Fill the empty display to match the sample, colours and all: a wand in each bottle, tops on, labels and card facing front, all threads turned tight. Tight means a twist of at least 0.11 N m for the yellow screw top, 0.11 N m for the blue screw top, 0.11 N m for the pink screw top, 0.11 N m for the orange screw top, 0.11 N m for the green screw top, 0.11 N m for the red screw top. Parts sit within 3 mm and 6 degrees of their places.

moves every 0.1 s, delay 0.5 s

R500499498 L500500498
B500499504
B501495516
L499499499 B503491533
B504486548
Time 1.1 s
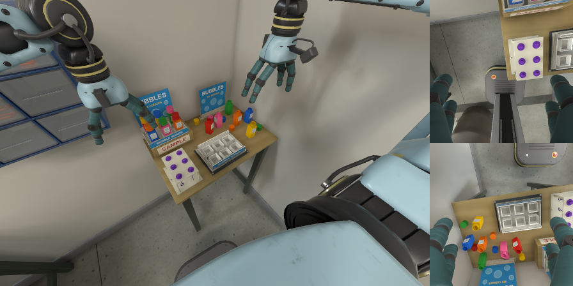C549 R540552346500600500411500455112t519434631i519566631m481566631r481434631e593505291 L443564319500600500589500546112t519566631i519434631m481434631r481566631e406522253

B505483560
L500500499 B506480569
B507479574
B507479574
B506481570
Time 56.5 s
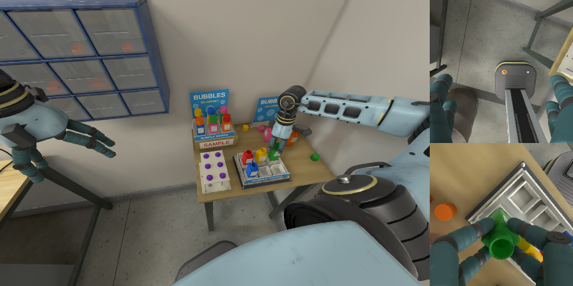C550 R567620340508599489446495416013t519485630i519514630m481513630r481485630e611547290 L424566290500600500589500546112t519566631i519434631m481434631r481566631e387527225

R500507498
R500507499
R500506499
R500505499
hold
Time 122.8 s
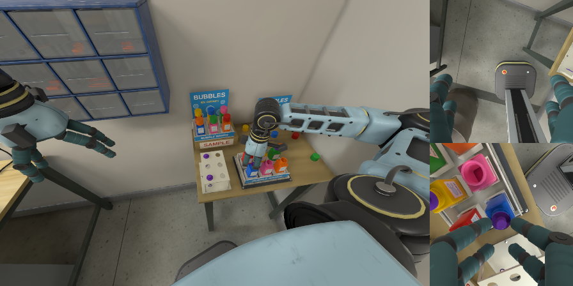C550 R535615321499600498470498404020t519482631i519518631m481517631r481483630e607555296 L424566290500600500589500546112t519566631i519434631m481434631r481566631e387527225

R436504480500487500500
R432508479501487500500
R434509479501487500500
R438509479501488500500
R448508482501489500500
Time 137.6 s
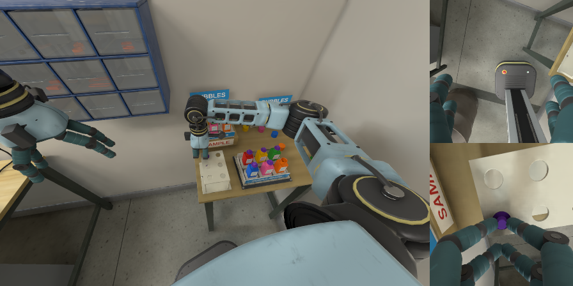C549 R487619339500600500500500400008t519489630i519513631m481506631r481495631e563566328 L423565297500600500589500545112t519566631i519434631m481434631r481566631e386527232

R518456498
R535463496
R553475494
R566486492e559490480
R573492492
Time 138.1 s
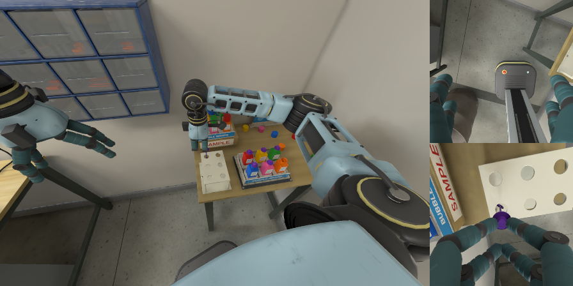C549 R487604339499600500500500400008t519489630i519513631m481506631r481495631e562560329 L423565297500600500589500545112t519566631i519434631m481434631r481566631e386527232

R575494491
R574494491
R574495491
R574495491
R575495491
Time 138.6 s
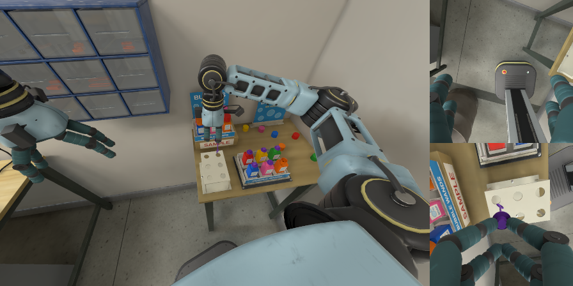C549 R504592337499600501500501400008t519489630i519513631m481506631r481495631e581555324 L424565297500600500589500545112t519566631i519434631m481434631r481566631e386527232

R575494491
R572496491
R568498492
R555504493
R537511495
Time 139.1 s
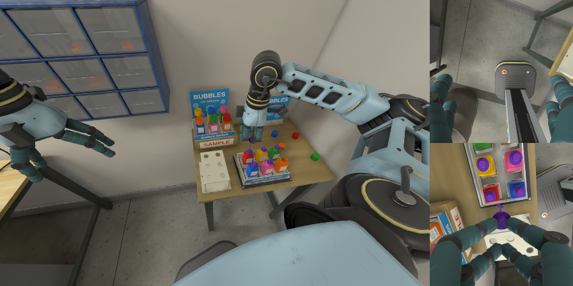C549 R532588337499600500501500400008t519489630i519513631m481506631r481495631e604550306 L422563299500600500589500546112t519566631i519434631m481434631r481566631e385525234

R519514497
R508510498
hold
hold
hold
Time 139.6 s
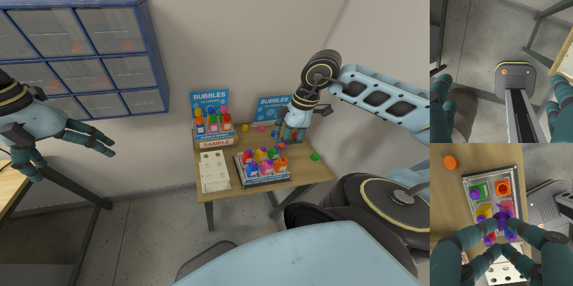C549 R561588334499600500501500400008t519489630i519513631m481506631r481495631e615546282 L422563299500600500589500546112t519566631i519434631m481434631r481566631e385525234

R499503499499500500500t500507498i500487494
R499506499498500499500
R499511499497500499500
R499513499
R499516499
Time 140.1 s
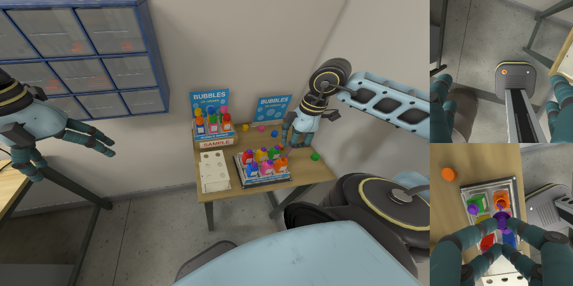C549 R563591334500600500501500400008t519489630i519513631m481506631r481495631e616545280 L422563299500600500589500546112t519566631i519434631m481434631r481566631e385525234

R499518499
R500523498
R500528498
R500531498
R500530499
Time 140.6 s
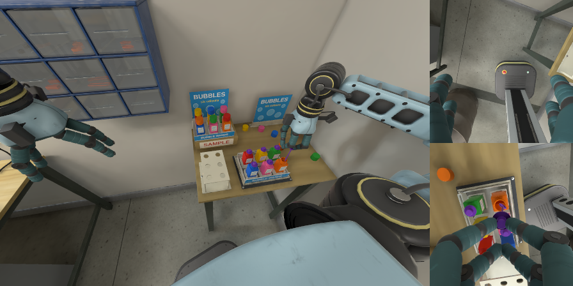C549 R562595334500600497501497400008t519488631i519512630m481506631r481495631e615545281 L422563299500600500589500546112t519566631i519434631m481434631r481566631e385525234

R500524499
R500518499
R500513498
R500510498
hold
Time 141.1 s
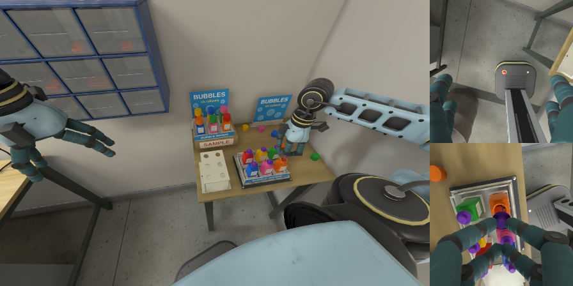C549 R562605334501600496501496400008t519488631i519512630m481506631r481495631e615544282 L422563299500600500589500546112t519566631i519434631m481434631r481566631e385525234

hold
hold
R500500499
hold
hold
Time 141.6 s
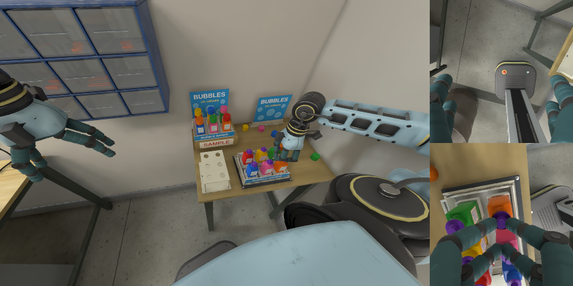C549 R562613334500600497501497400008t519488631i519512630m481506631r481495631e615544282 L422563299500600500589500546112t519566631i519434631m481434631r481566631e385525234

hold
Rt500506498i500491497m500490495r500511495
Rt500502499i500497499m500497498r500504498
Rt500499500i500501500m500501500r500499500
Rt500497500i500503500m500503500r500497500
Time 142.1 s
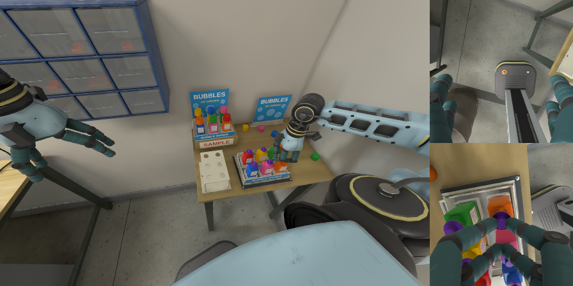C549 R563613334501600497501497400008t519488631i519512630m481506631r481495631e615544282 L422563299500600500589500546112t519566631i519434631m481434631r481566631e385525234

Rt500495500i500504500m500504500r500495500
Rt500493500i500508500m500510500r500489500
Rt500497500i500505500
Ri500500501
R499498499i500498500
R499490499i500498500e502504498
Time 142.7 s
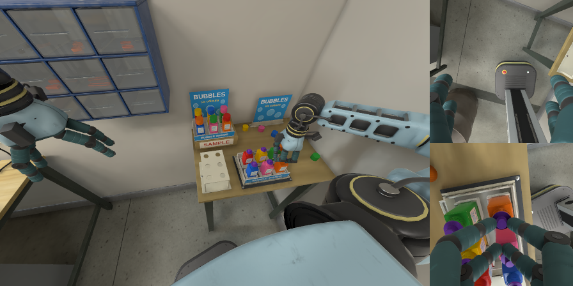C549 R563613334500600497501497400013t519486631i519515631m481509631r481493632e615544282 L422563299500600500589500546112t519566631i519434631m481434631r481566631e385525234

R499479500t500495500i500504500m500505500r500494500
R498462503
R495452509
R487463524501500500500
R480485540
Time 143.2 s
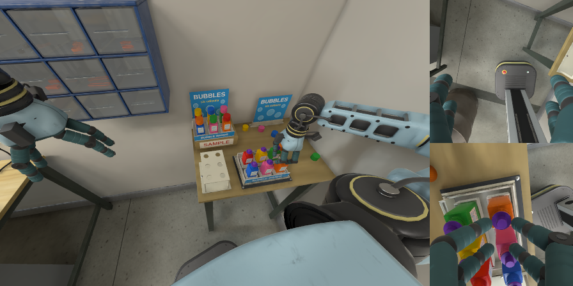C549 R562613334500600497501497400020t519482631i519519631m481518631r481483632e615544282 L422563299500600500589500546112t519566631i519434631m481434631r481566631e385525234

R476510553
R475527560501500500500
R476534562
R478536563
R480534564503500501500
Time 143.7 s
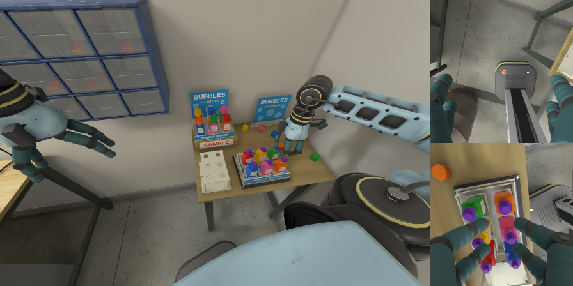C550 R563601330500600498500498400029t519477631i519523631m481522631r481477632e616549279 L424566290500600500589500546112t519566631i519434631m481434631r481566631e387527225

R481532566e457516545
R483531568e452516542
R484529569
R485527567503500499500
R486524561
